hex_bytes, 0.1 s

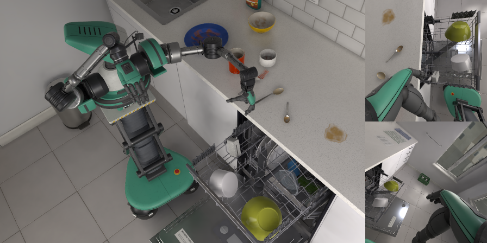R -296 1010 907, 0 100 0, 50 0 -86, 96, tips 15 -12 123, 21 106 124, 4 106 125, -13 107 122, -28 104 102. L 104 1377 1075, -63 77 12, -75 -64 19, 96, tips 15 12 123, 24 -105 124, 6 -106 125, -10 -40 66, -22 -39 60. Camera 2547, -10 80 59, 99 12 0

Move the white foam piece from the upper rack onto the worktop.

80080080080080080000080080080080080080080080080080080080080080080089A7D18C27F47E271B000800800800800800800800800800800800800800800800
